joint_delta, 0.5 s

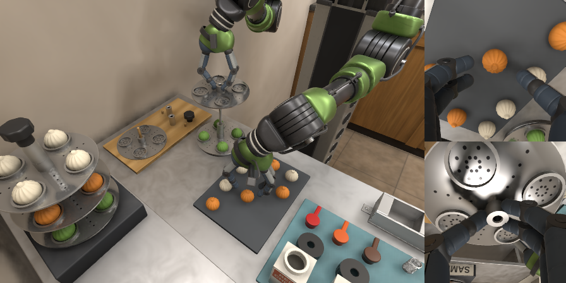R joints -29 5 117 -33 -101 -108, 489 -38 215, 13 22 -97, -64 77 9, 12, tips 0 -15 144, 12 15 145, -12 14 145. L joints 2 12 83 33 -72 121, 585 184 62, 0 0 -100, 60 -80 0, 47, tips 0 32 145, 12 -31 147, -12 -32 147. Torso joints 762. Base. Camera 876 417 575, -44 -57 -70, -77 64 -3

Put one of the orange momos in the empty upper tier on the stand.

R499474463503556536488t500516494i500485493m500488495 L499503451509539473478t500488500i500512500m500512500 B500500500
